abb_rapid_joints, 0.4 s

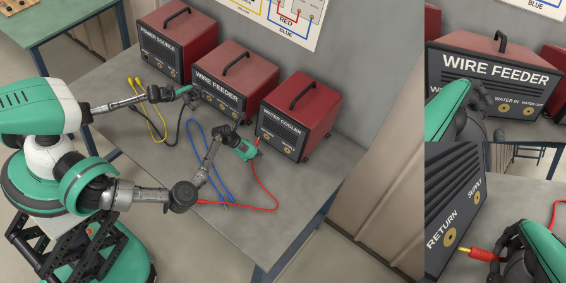R joints 72 44 -61 71 26 -78 129, 708 -398 27, 56 9 -82, 0 -99 -10, 0, tips 16 35 107, 19 56 108, 7 45 63, -10 43 56, -22 42 51. L joints 59 6 -44 76 17 -42 80, 700 -102 115, 31 -76 -57, -95 -26 -16, 25, tips 16 -19 107, 17 -74 108, 6 -44 75, -10 -40 66, -22 -39 60. Torso joints 198. Base. Camera -186 -925 1398, 47 40 -79, 67 -74 2
T_ROB_R: MoveAbsJ [71.9,43.8,-60.9,70.6,25.9,-77.7,129.4], vmax, fine, tool0;
T_ROB_R: g_MoveTo 0.4;
T_ROB_R: Set_thumb [16.0,35.0,106.7];
T_ROB_R: Set_index [19.1,55.6,108.5];
T_ROB_R: Set_middle [6.6,45.2,63.0];
T_ROB_R: Set_ring [-10.5,42.8,56.0];
T_ROB_R: Set_little [-22.0,41.6,51.3];
T_ROB_L: MoveAbsJ [59.2,6.2,-44.1,76.2,17.4,-42.2,79.8], vmax, fine, tool0;
T_ROB_L: g_MoveTo 24.7;
T_ROB_L: Set_thumb [16.0,-19.1,106.7];
T_ROB_L: Set_index [16.6,-73.9,107.7];
T_ROB_L: Set_middle [6.0,-43.8,74.7];
T_ROB_L: Set_ring [-10.1,-40.1,65.8];
T_ROB_L: Set_little [-21.8,-39.5,59.6];
Set_torso [198.4];
Set_base [0.0,0.0,0.0];

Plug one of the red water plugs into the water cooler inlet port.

T_ROB_R: MoveAbsJ [71.9,43.6,-60.7,70.2,26.0,-77.1,129.5], vmax, fine, tool0;
T_ROB_R: g_MoveTo 0.0;
T_ROB_R: Set_thumb [17.8,40.2,103.7];
T_ROB_R: Set_index [19.8,50.6,105.4];
T_ROB_R: Set_middle [6.6,45.0,62.3];
T_ROB_R: Set_ring [-10.7,43.1,55.8];
T_ROB_R: Set_little [-21.3,40.8,51.8];
T_ROB_L: MoveAbsJ [58.9,6.2,-44.1,76.3,17.2,-42.1,79.9], vmax, fine, tool0;
T_ROB_L: g_MoveTo 24.3;
T_ROB_L: Set_thumb [16.4,-19.5,106.3];
T_ROB_L: Set_middle [6.0,-43.3,74.7];
T_ROB_L: Set_little [-21.3,-39.7,59.9];
